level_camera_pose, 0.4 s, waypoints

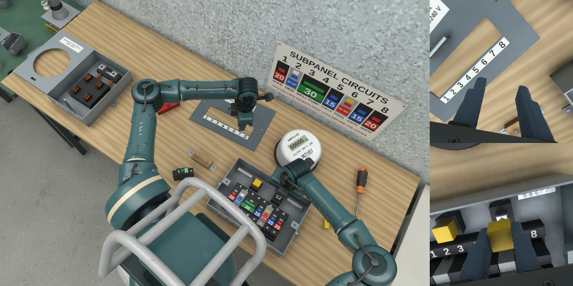R 240 1058 306, 0 100 0, 83 0 -56, 24. L 106 1020 554, -1 100 0, 7 0 -100, 36. Base. Camera 1977, 1 91 42, 100 -1 0
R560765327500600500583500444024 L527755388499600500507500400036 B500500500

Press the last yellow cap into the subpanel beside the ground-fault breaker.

R560766326500600500583500444001
